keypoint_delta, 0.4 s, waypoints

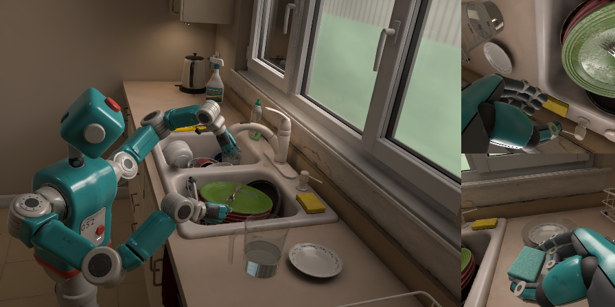R 27 584 926, 18 52 84, 98 -3 -19, 21, tips 10 10 82, 10 52 82, 4 29 44, -6 27 39, -14 27 35. L 55 544 1222, 48 57 66, -31 -59 74, 22, tips 10 -15 82, 14 -47 83, 3 -47 83, -8 -47 80, -19 -49 72. Camera 768, 4 41 91, 100 -9 0

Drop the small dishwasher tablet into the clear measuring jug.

R536498501570482496535483490t500507499i501493499m500500500r500500500l501500500 L534523523431555485455542478t500500500i500500500m500500500r500501500l500500500
